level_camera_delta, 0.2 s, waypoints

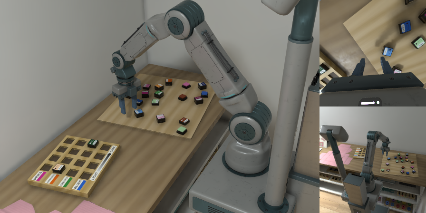R -167 802 1251, -1 100 0, 75 0 67, 46. Base. Camera 877, -3 54 84, 100 5 0

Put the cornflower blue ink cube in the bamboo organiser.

R527514534500527500500 B500500500
